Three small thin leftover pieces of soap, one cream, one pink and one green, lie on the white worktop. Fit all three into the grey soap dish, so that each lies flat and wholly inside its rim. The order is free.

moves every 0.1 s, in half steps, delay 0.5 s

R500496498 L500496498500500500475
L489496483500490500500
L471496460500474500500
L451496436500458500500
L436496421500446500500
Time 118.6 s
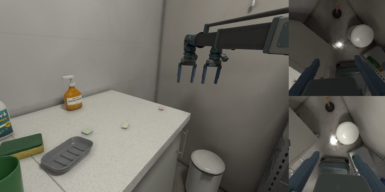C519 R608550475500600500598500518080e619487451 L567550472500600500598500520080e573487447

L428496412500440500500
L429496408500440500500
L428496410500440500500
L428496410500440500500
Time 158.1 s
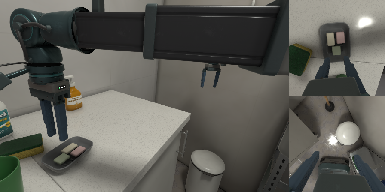C519 R608556475500600500598500518080e618493451 L449556327500600500592500461031e474493321

L592496479502500502540
L602496476502500502540
L594496475500500500540
L574496481500500498538
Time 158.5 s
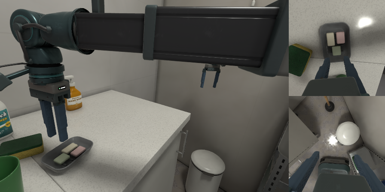C519 R607556475500600500598500518080e618494451 L449557327500600500592499461031e474494321

L541498489
L516498495500500500500
hold
hold
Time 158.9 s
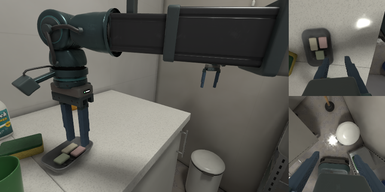C519 R608556475500600500598500518080e618494451 L466556323500600500592501461042e491494317

hold
hold
hold
hold
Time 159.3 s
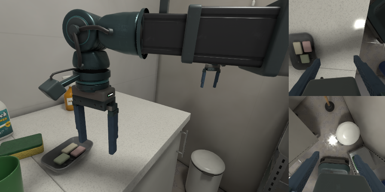C519 R608556475500600500598500518080e618494451 L476556320500600500592500461077e501494314

hold
hold
L502496498
hold
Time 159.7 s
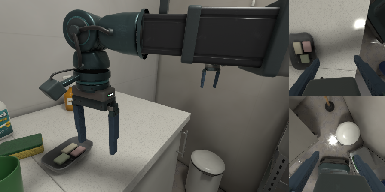C519 R607557475500600500598500518080e618494451 L476557320500600500592500461080e501494315

hold
hold
hold
hold
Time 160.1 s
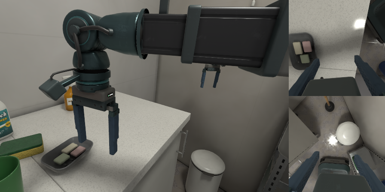C519 R607557475500600500598500518080e618494451 L476557320500600500592500461080e501494315

done
